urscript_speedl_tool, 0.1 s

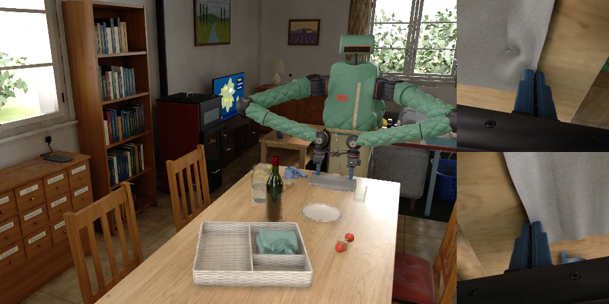R 528 783 2103, 1 100 3, -38 4 -93, 2. L 701 784 2039, 1 100 3, 38 -3 92, 2. Base. Camera 811, 0 30 95, 100 0 0

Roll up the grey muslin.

speedl(in_tool([-0.004, 0.021, -0.042, 0.29, 0.03, 0.00]), a=5) # right
rq_move(243) # right
speedl(in_tool([-0.001, -0.034, -0.061, -0.40, 0.03, 0.00]), a=5) # left
rq_move(245) # left
set_base([0.000, 0.000, 0.00])
